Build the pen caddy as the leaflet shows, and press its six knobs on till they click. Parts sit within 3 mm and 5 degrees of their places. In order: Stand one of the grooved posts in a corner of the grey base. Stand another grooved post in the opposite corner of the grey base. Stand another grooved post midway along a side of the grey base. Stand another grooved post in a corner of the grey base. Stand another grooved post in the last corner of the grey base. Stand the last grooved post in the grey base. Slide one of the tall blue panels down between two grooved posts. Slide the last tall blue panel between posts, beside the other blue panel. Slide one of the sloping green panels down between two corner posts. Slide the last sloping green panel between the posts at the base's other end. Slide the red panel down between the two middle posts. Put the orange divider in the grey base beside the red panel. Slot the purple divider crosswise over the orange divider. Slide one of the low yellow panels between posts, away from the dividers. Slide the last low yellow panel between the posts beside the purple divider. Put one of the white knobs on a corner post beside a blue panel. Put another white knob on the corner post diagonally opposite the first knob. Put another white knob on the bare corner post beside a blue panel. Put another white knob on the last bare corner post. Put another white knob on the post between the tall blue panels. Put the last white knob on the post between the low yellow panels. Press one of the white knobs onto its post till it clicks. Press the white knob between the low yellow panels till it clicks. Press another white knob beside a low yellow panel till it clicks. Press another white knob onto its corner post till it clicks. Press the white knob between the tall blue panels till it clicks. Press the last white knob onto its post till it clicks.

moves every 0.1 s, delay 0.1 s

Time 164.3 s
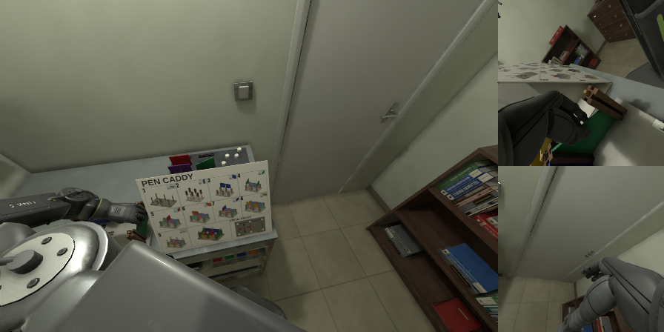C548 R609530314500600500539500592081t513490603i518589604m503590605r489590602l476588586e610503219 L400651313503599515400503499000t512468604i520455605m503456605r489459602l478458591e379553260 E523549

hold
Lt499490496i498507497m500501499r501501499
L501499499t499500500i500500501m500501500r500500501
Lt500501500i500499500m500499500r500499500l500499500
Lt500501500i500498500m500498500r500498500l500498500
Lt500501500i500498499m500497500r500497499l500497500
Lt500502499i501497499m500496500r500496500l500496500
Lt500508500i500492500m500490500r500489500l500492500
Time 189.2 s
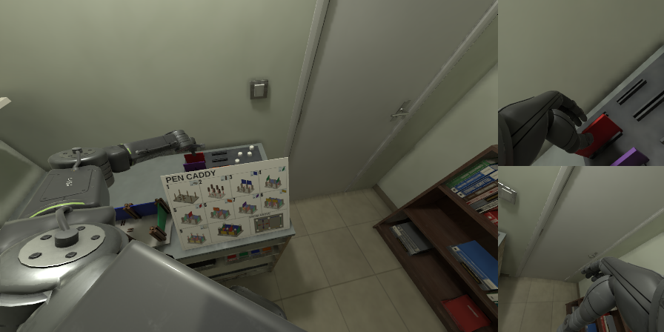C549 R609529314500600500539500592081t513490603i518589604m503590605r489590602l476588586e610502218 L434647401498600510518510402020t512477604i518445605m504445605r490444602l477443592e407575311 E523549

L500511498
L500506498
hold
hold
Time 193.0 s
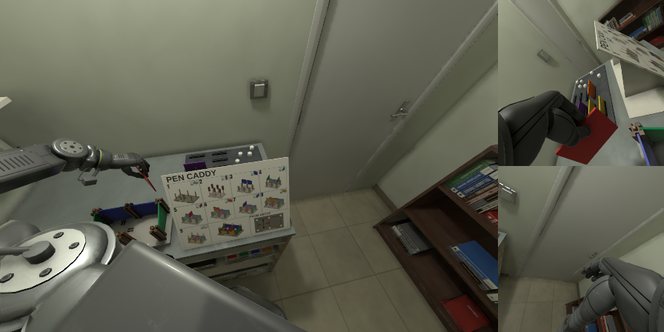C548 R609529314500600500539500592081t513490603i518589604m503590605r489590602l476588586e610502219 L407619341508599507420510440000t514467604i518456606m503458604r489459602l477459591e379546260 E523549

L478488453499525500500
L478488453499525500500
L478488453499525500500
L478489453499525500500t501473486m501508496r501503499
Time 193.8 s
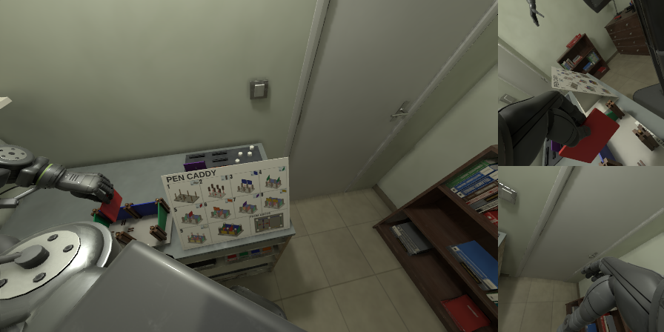C548 R609530314500600500539500592081t513490603i518589604m503590605r489590602l476588586e610502219 L393613313510600501401510490000t514467604i518456606m504457605r490459602l477459591e380545246 E523549

L497526494
L499517497
L500509498
hold
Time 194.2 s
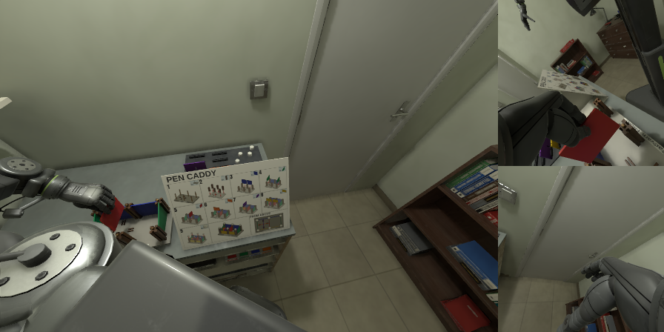C548 R609530314500600500539500592081t513490603i518589604m503590605r489590602l476588586e610502219 L392622310510599500401510496000t514467604i518456606m504457605r490459602l477459591e379545249 E523549

hold
hold
hold
L501499498505500500500t500472486m500508495
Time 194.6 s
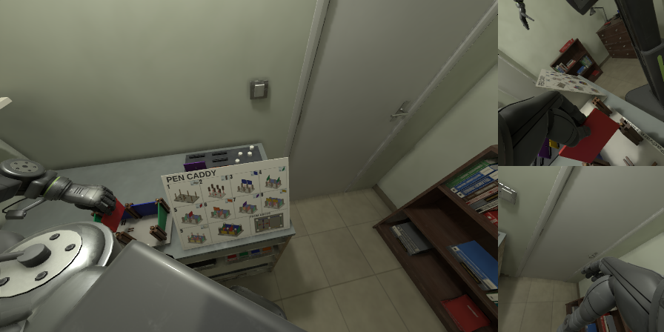C548 R609530314500600500539500592081t513490603i518589604m503590605r489590602l476588586e610502219 L391623310510600500401510496000t514467604i518456606m504457605r490459602l477459591e379546249 E523549

L501500497508500499500
L501500496510500499500
L501500495510500499500
L501500495508500499500
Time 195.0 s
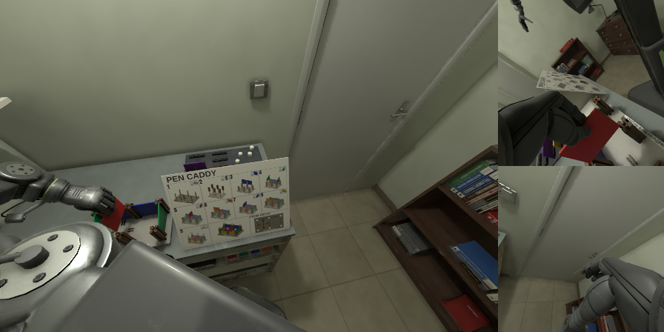C548 R609530314500600500539500592081t513490603i518589604m503590605r489590602l476588586e610502219 L392623309511599506401511497000t514467604i518456606m505457605r490459602l477459591e380546246 E523549

L501501497506500499500
L500503498
L500505499
L500506499
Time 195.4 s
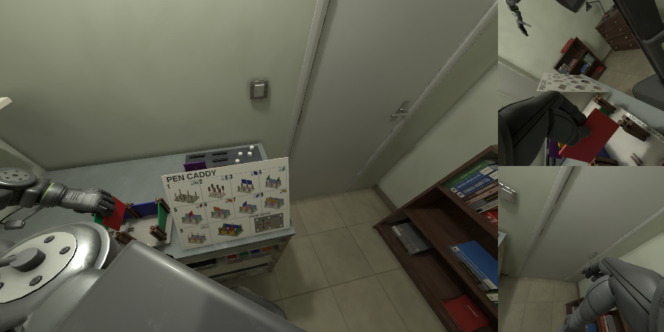C548 R609530314500600500539500592081t513490603i518589604m503590605r489590602l476588586e610502219 L392623309512598514401512498000t514467604i518456606m505457605r490459602l477459591e380548243 E523549

L501506498
L501504497
L501502496
L500502498497500500500
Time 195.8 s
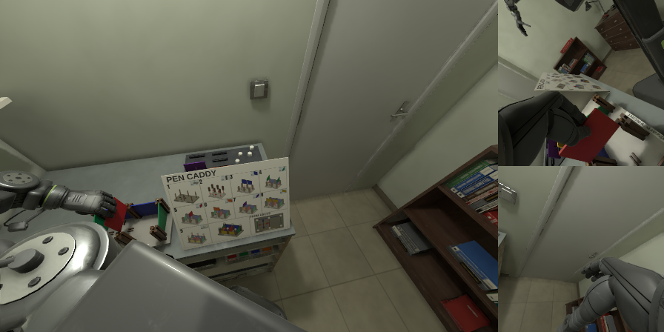C548 R609530314500600500539500592081t513490603i518589604m503590605r489590602l476588586e610502219 L392625309512598514401512498000t514467604i518456606m505457605r490459602l477459591e380548243 E523549

L500503502494500499500
L500503503494500499500
hold
hold
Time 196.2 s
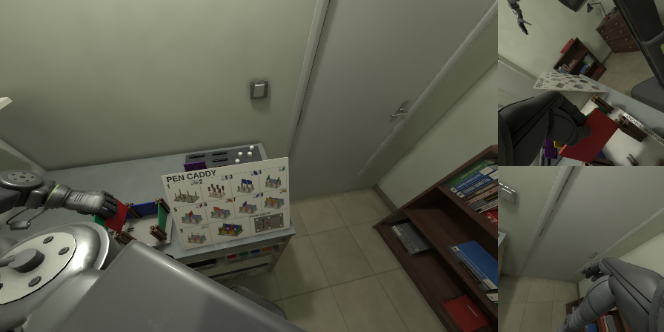C548 R609530314500600500539500592081t513490603i518589604m503590605r489590602l476588586e610502219 L392626309513599510401513497000t514467604i518456606m505457605r490459602l477459591e379549246 E523549

hold
hold
L500509499499500500500t499474487i498520491
L500520500t498477489i498518492
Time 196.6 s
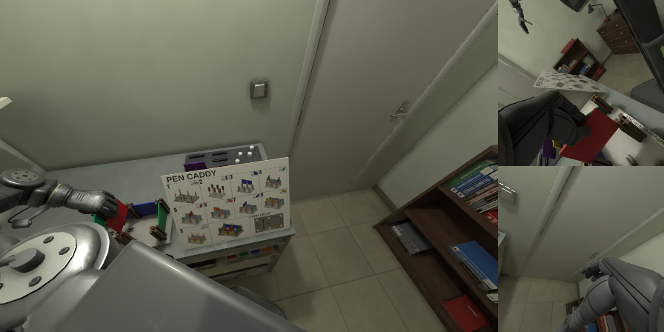C548 R609530314500600500539500592081t513490603i518589604m503590605r489590602l476588586e610502219 L392627309513599508401513497000t514467604i518456606m505457605r490459602l477459591e379549247 E523549

L500531501t498479490m499507495
L500537500t498480491i499516493m499506496
L501539500500500501500t498481492
L501538499m499505497r500502499
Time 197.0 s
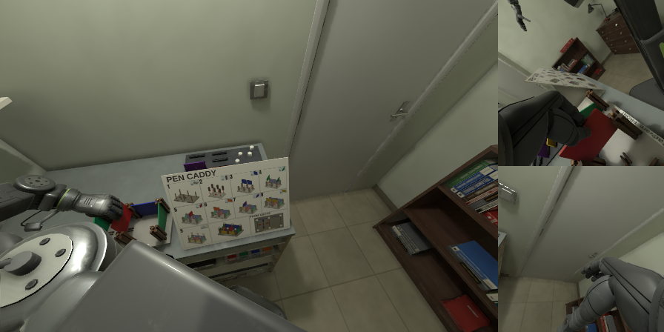C548 R609530314500600500539500592081t513490603i518589604m503590605r489590602l476588586e610502219 L392635310513599507401513497000t513468604i517457606m505458604r490459602l477459591e379552251 E523549

L500531499t498482492i499515493
L500523500
L500513500t498482493m500505498r501502499
Lt498482493i497514494m500504498
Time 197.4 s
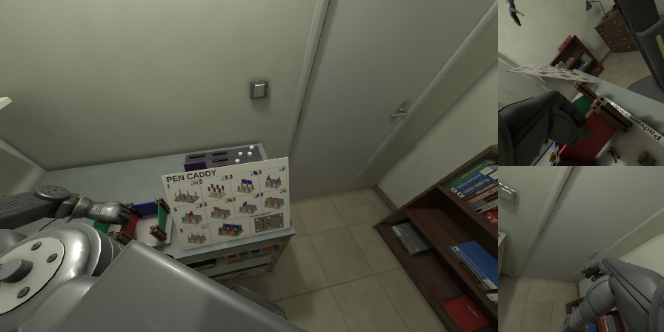C548 R609530314500600500539500592081t513490603i518589604m503590605r489590602l476588586e610502219 L392646309512599507401513497000t513468604i519457606m504458604r489459602l477459591e379557256 E523549

L500502499
Lr500501499
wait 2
L500499499t498491497i498507497m500502499r500501500
Lt500501500i500501500m500501500r501500500
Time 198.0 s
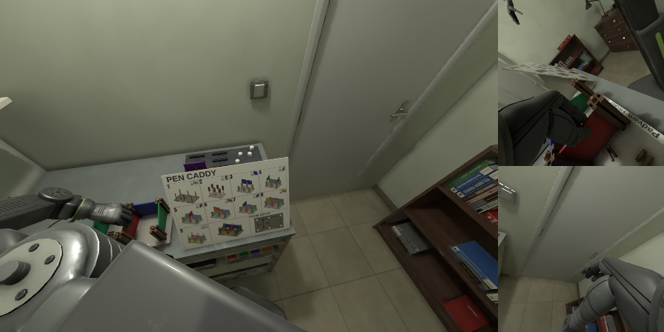C548 R609530314500600500539500592081t513490603i518589604m503590605r489590602l476588586e610502219 L392648310512599507401512497000t513468604i520456606m504457604r489459602l477459591e379558257 E523549

Li500499500m500499500r500499500l500499500
Lt500502500i500499501m500498500r500498500l500498500
L501499499t500502500i500498501m500497500r500497500l500497500
L501498499t500502500i500497501m500497500r500497500l500496500
L500490499t499508500i499489499m500491500r500492500l499490500
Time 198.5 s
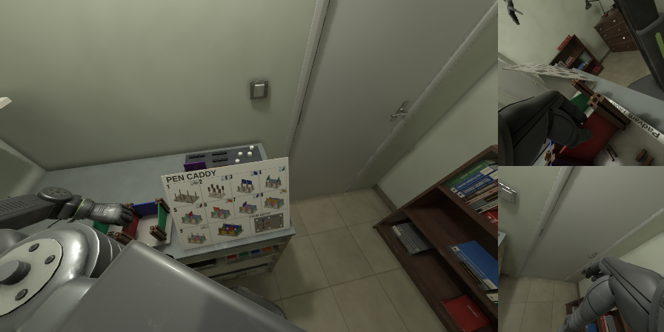C548 R609530314500600500539500592081t513490603i518589604m503590605r489590602l476588586e610502219 L392648310512599507401512497004t513471605i520454607m504455605r490457602l477457591e379558257 E523549

L500481499i499487500m500491501r500491500l499487500
L501469499500499500500t499504500i499489500m500492501r500491500
L502462501500497500500i499497499r500493500l500493500
L503465504499492500500m500498500
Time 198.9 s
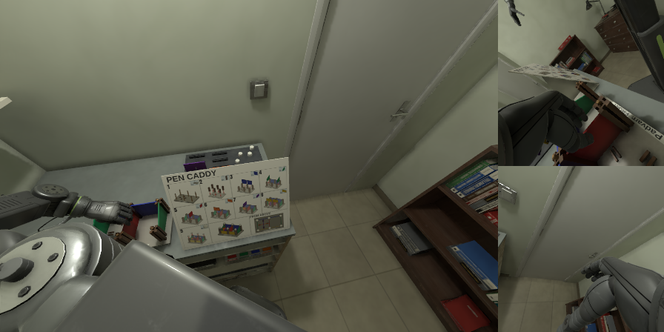C548 R609530314500600500539500592081t513490603i518589604m503590605r489590602l476588586e610502219 L392643310512599507401512497021t513478605i519443607m504446605r490448602l477445591e379555254 E523549

L505474508499487500500
L507484512499482500500
L508491515499480500500
L508495516500478500500e501492494
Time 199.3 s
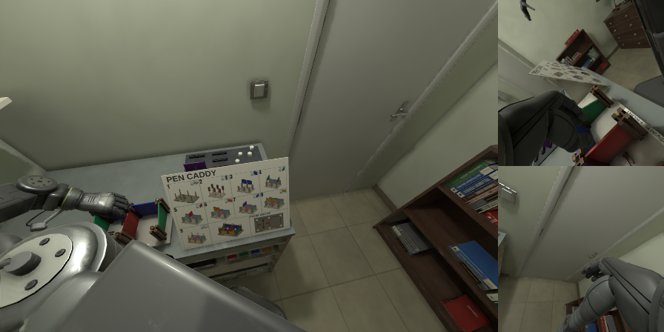C548 R609530314500600500539500592081t513490603i518589604m503590605r489590602l476588586e610502219 L393634312511599508402512485020t512477605i518444605m504444605r490444602l477442591e379551250 E523549

L508496516500478501500e501492495
L508496515500479501500e501495493
L507496513499481501500e501500491
L506496511500484500500
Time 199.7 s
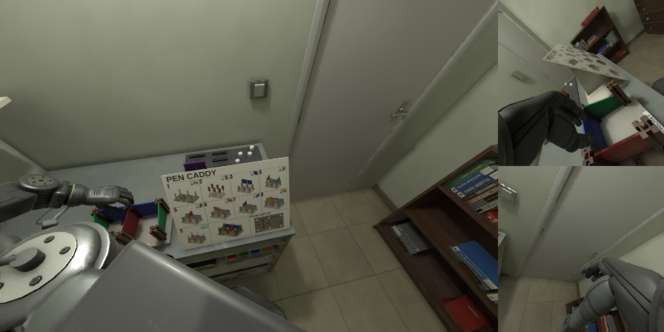C548 R609529314500600500539500592081t513490603i518589604m503590605r489590602l476588586e610502219 L395632318508599509408511461020t512477605i518444605m504444605r490444602l477442591e379549248 E523549

L504497508500488500500
hold
L501499501
hold
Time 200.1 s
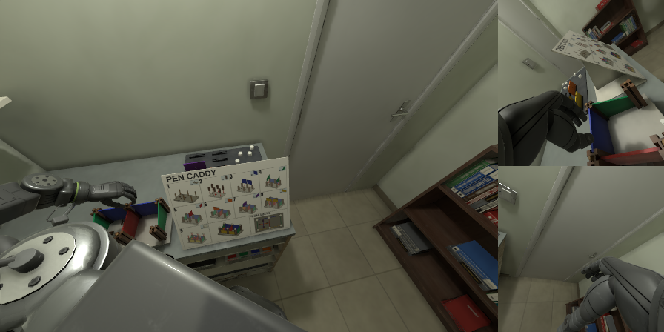C548 R609529314500600500539500592081t513490603i518589604m503590605r489590602l476588586e610502219 L397631321506599509415510448020t512477605i518444605m504444605r490444602l477442591e379549246 E523549

hold
hold
B500500496
B500501485
B500501468
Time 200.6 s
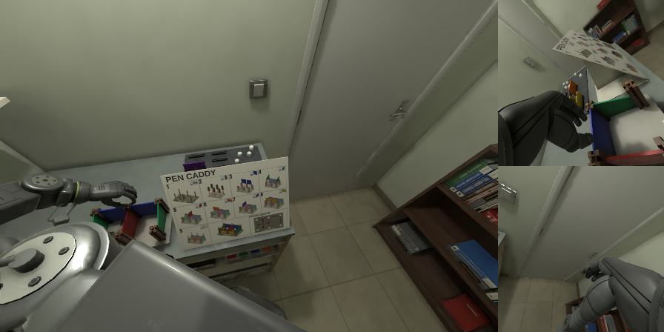C548 R609529314500600500539500592081t513490603i518589604m503590605r489590602l476588586e610502220 L397631322506599510416510447020t512477605i518444605m504444605r490444602l477442591e379549246 E523549

B500502453
B501502441
B501503433
B501503430
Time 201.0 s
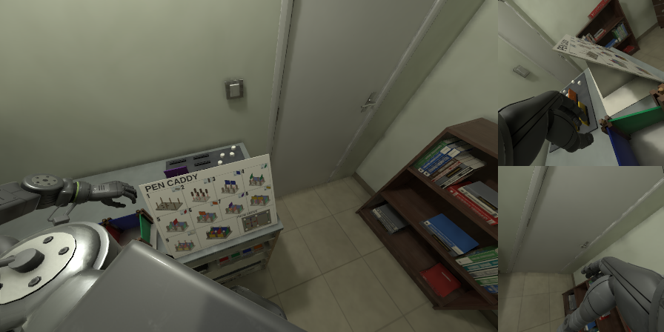C548 R609529314500600500539500592081t513490603i518589604m503590605r489590602l476588586e610502222 L397631322506599510416510447020t512477605i518444605m504444605r490444602l477442591e379549243 E523549

B500502432
B500502438
B500502448
B500502461
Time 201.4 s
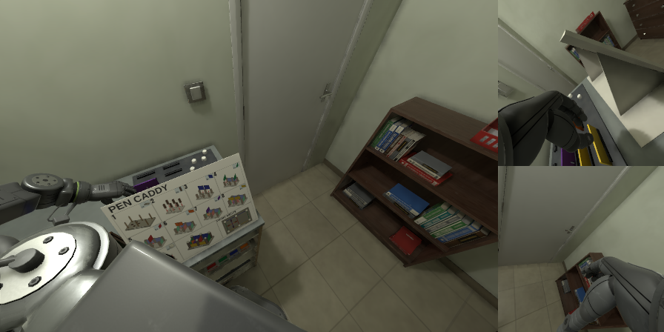C548 R609529314500600500539500592081t513490603i518589604m503590605r489590602l476588586e610502221 L397631321506599509416510447020t512477605i518444605m504444605r490444602l477442591e379549244 E523549

B500501478
hold
hold
hold
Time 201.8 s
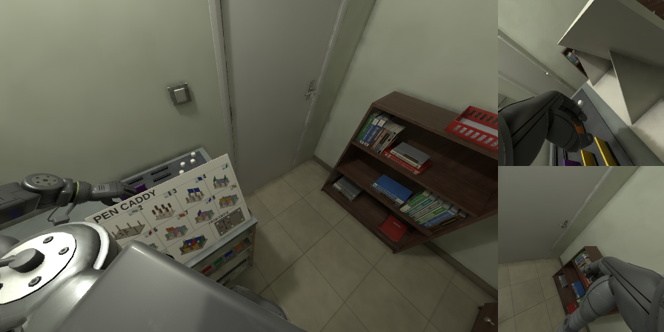C548 R609529314500600500539500592081t513490603i518589604m503590605r489590602l476588586e610502219 L397631322506599509416510447020t512477605i518444605m504444605r490444602l477442591e379549246 E523549

hold
hold
Le500505498
Le500515490
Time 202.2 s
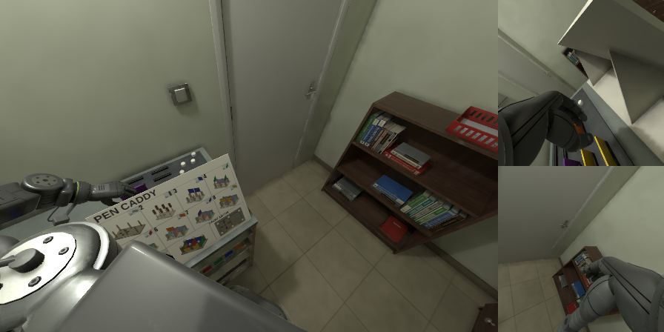C548 R609529314500600500539500592081t513490603i518589604m503590605r489590602l476588586e610502219 L397631322506599509416510447020t512477605i518444605m504444605r490444602l477442591e379549246 E523549

Re500500500 Le502525485
Le504534481
Le505537483
Le507540484
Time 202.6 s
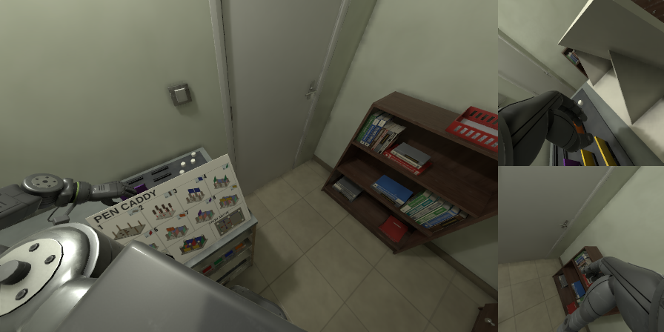C548 R609529314500600500539500592081t513490603i518589604m503590605r489590602l476588586e610502219 L397631322506599510416510447020t512477605i518444605m504444605r490444602l477442591e380556242 E523549

Le509542486
Le509536489
hold
hold
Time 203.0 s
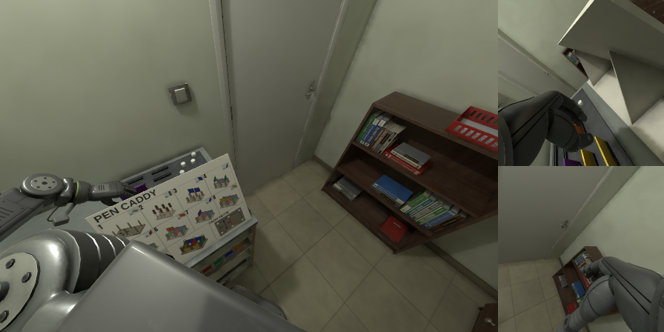C548 R609529314500600500539500592081t513490603i518589604m503590605r489590602l476588586e610502219 L397631322506599510416510447020t512477605i518444605m504444605r490444602l477442591e382568238 E523549

hold
hold
hold
L496499501500497500500
L490499504500492500500
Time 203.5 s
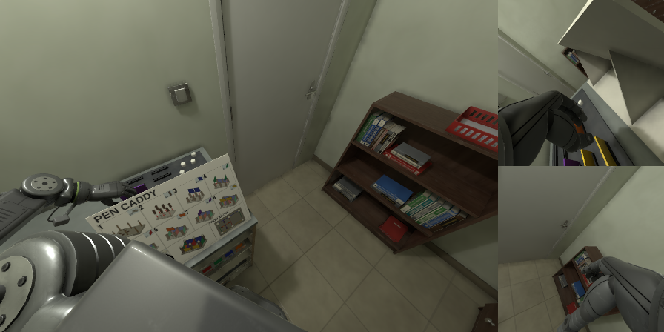C548 R609529314500600500539500592081t513490603i518589604m503590605r489590602l476588586e610502219 L397631322506599510416510447020t512477605i518444605m504444605r490444602l477442591e383571237 E523549

L482499509499486500500
L475499513499481500500
L471499516499478500500
L469499517499476501500
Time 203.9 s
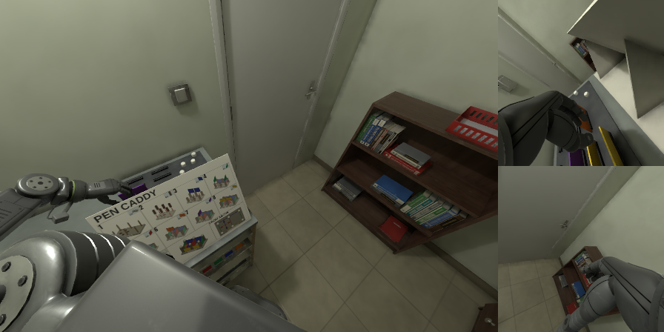C548 R609529314500600500539500592081t513490603i518589604m503590605r489590602l476588586e610502219 L391631325505599509425510434020t512477605i518444605m504444605r490444602l477442591e383570238 E523549

L469500517498475501500
L470500517498475501500
L474500518499474500500
L480500519499474500500
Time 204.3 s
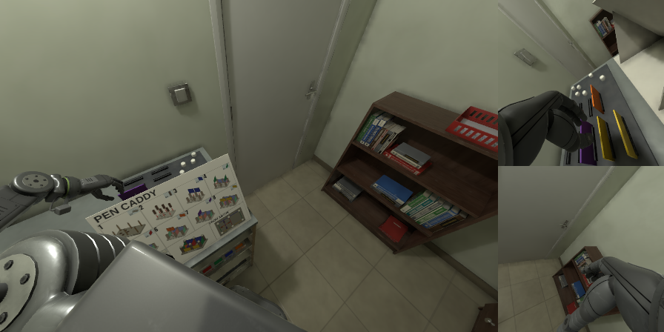C548 R609529314500600500539500592081t513490603i518589604m503590605r489590602l476588586e610502219 L381631331502600507446507416020t512477605i518444605m504444605r490444602l477442591e382569240 E523549

L487501519499474500500
L495502519499475501500
L502503519499475501500
L509503519499475501500e495470523
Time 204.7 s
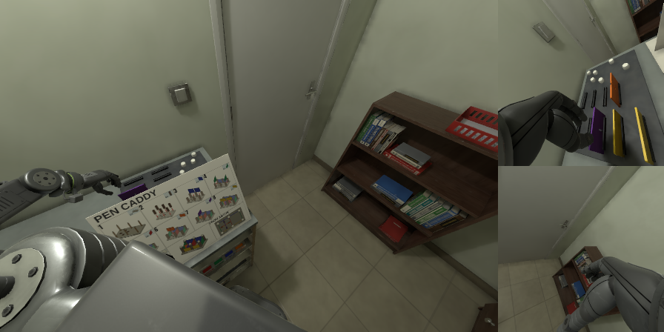C548 R609529314500600500539500592081t513490603i518589604m503590605r489590602l476588586e610502219 L376632337500600506473505404020t512477605i518444605m504444605r490444602l477442591e380564244 E523549

L518505519499475500500
L527506519499475499500
L535507519500475498500
L540506520500474499500
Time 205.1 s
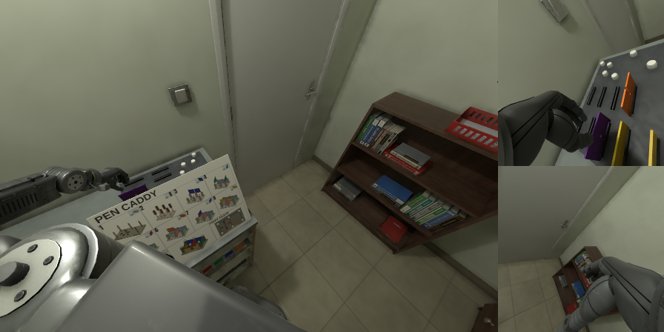C548 R609530314500600500539500592081t513490603i518589604m503590605r489590602l476588586e610502219 L382635344499600503500503400020t512477605i518444605m504444605r490444602l477442591e379557252 E523549

L543506521500474499500
L546506522500474500500
L548506522500474500500e505503551
L548507522500474500500e509489565
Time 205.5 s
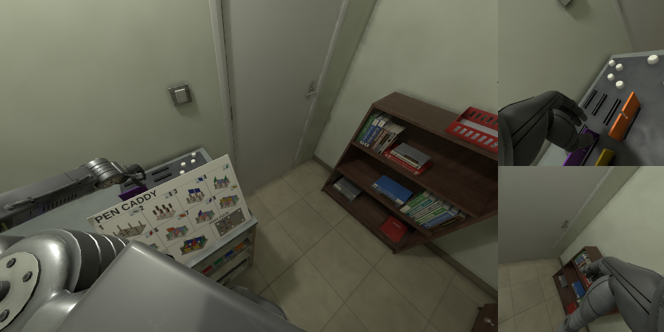C548 R609530314500600500539500592081t513490603i518589604m503590605r489590602l476588586e610502219 L396638351499600501529501404020t512477605i518444605m504444605r490444602l477442591e380564260 E523549

L544511519500476499500e514482570
L538516515500480499500e517482566
L526521509500487499500
L514523503
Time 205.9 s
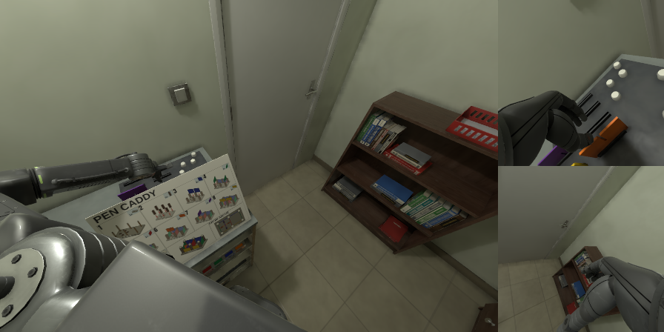C549 R609529314500600500539500592081t513490603i518589604m503590605r489590602l476588586e610502219 L410641357499600501552501415020t512477605i518444605m504444605r490444602l477442591e383559280 E523549

L505517500
hold
hold
hold
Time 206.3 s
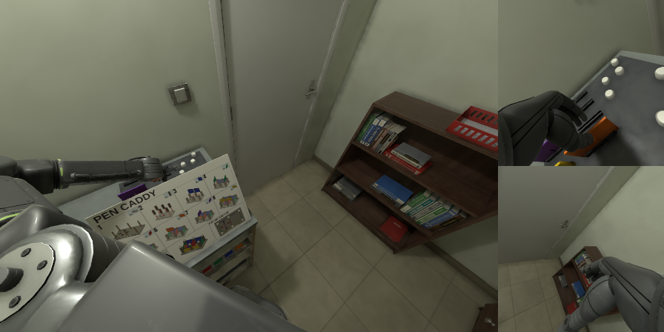C549 R609529314500600500539500592081t513490603i518589604m503590605r489590602l476588586e610502219 L412647357499600501555501417020t512477605i518444605m504444605r490444602l477442591e387558289 E523549

hold
hold
hold
L501504499501500500500
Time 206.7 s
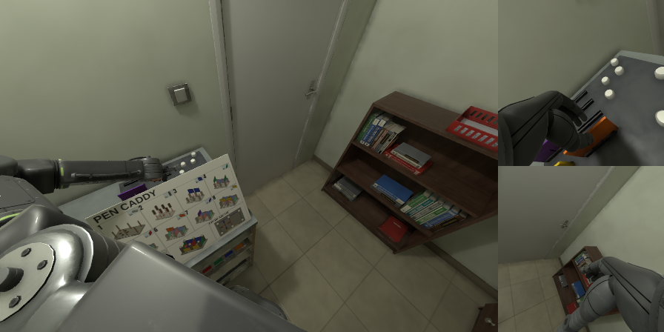C549 R609529314500600500539500592081t513490603i518589604m503590605r489590602l476588586e610502219 L412647357500600501555501416020t512477605i518444605m504444605r490444602l477442591e387558289 E523549

L501509499
L500515499501499501500
L500517499
L500515499
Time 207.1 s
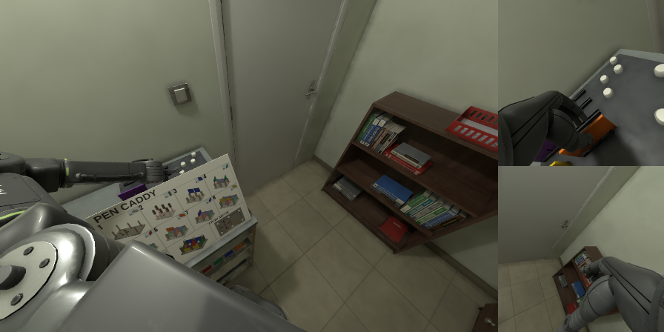C548 R609529314500600500539500592081t513490603i518589604m503590605r489590602l476588586e610502219 L412650358499600501555502417020t512477605i518444605m504444605r490444602l477442591e388558292 E523549

L501511499500500500500e505504506
hold
hold
hold
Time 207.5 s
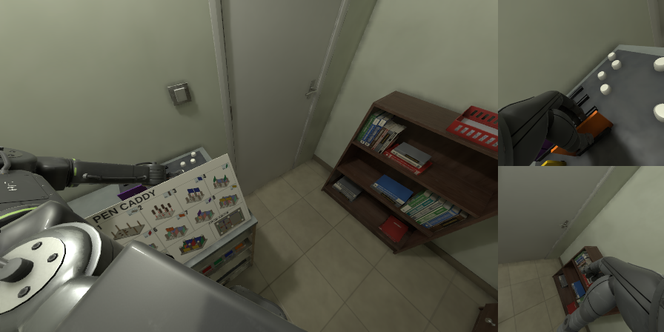C549 R609529314500600500539500592081t513490603i518589604m503590605r489590602l476588586e610502219 L412653358499600501556502417020t512477605i518444605m504444605r490444602l477442591e389558294 E523549

hold
hold
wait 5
Lt500494500i500505500m500505500r500505500l500505500
L501500500
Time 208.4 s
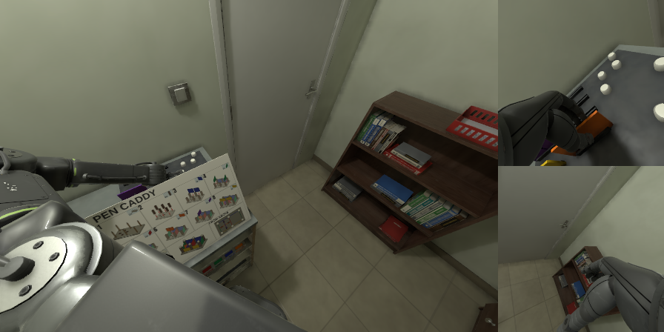C549 R609529314500600500539500592081t513490603i518589604m503590605r489590602l476588586e610502219 L412653358499600501556502417020t512477605i518444605m504444605r490444602l477442591e389559294 E523549

Lt500494500i500506500m500505500r500505500
Lt500494500i500506500m500505500r500505500l500504500
Lt500495500i500506500m500505500r500505500l500504500
Lt500495500i500506500m500505500r500505500l500504500
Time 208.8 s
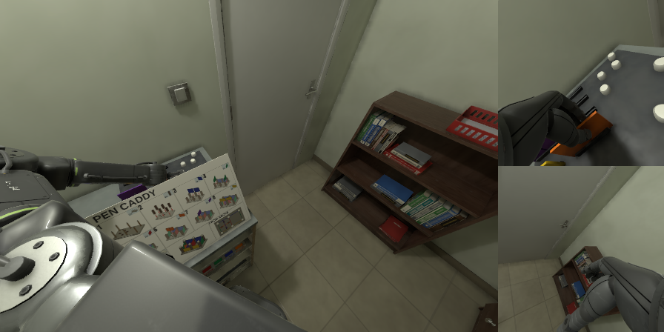C549 R609529314500600500539500592081t513490603i518589604m503590605r489590602l476588586e610502219 L412653358499600501556502417006t512470605i518451606m504451606r490450602l477448591e390559295 E523549

Lt500494500i500506500m500506500r500505500l500504500
Lt500498499i500502499m500501499r500506500l500506500
Lt502486494i499507497m500503498r500506500l500507500
Lt503474486i498512493m500505496r500503498
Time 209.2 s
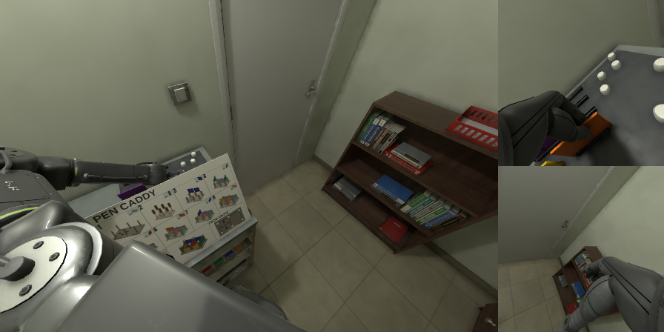C548 R609529314500600500539500592081t513490603i518589604m503590605r489590602l476588586e610502219 L412653358499600501556502417001t512469606i518455606m503455606r489456603l477454591e390559295 E523549

Lt505467481i498516492m500507496r501505498
Lr501506497
Lt505469483r501505498l502503499
Lr501506497
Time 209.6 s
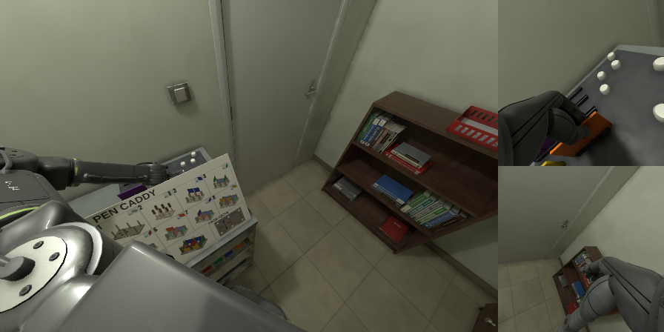C549 R609529314500600500539500592081t513490603i518589604m503590605r489590602l476588586e610502219 L412654358499600501555502417000t513466604i519456605m503455604r489456603l476456592e390559295 E523549

hold
Lm501506497
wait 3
L500498499
L500492499
L500482498
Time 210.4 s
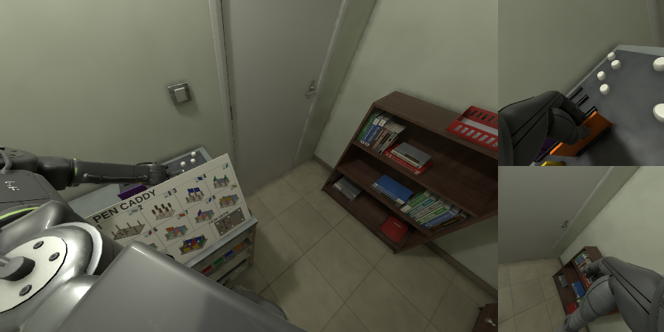C549 R609529314500600500539500592081t513490603i518589604m503590605r489590602l476588586e610502219 L412653358499600501555502417000t513467604i519456605m503456604r489456603l477457592e390559295 E523549

L501467496501502500500
L503452491501505500500e482492467
L505442486501509500500e480490457
L507437481501512501500t502470483i497518491m501505498l499500500
